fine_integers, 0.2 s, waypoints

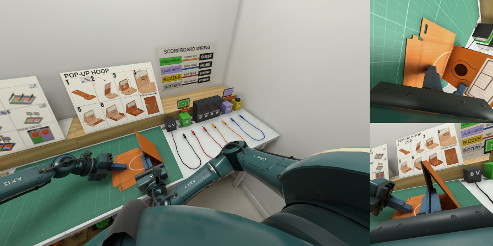R 448 30 79, 99 17 0, 17 -99 0, 2. L 475 135 17, 13 -70 -70, 13 -69 72, 0. Base. Camera 107 -29 545, 70 -26 -66, -34 -94 0
44754,2968,7940,-21342,-1755,-21302,207,47543,13519,1715,23353,2108,877,0,0,0,0

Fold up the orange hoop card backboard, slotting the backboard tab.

44875,3053,7320,-21459,-1844,-21423,94,47428,13567,1198,23428,2128,798,70,-10,21,2
